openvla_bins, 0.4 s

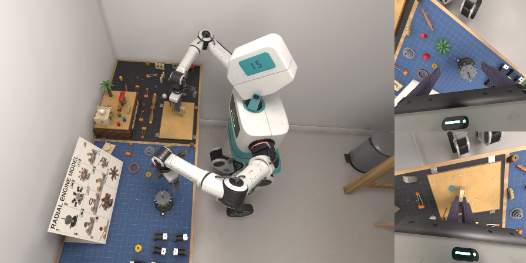R -112 -137 1512, -4 52 85, -36 79 -50, 9. L -142 231 1199, -4 52 85, 66 66 -37, 128. Base. Camera 1314, 4 -52 -85

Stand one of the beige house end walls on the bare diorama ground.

95 168 118 130 100 83 0 128 128 128 128 128 128 255 128 128 128
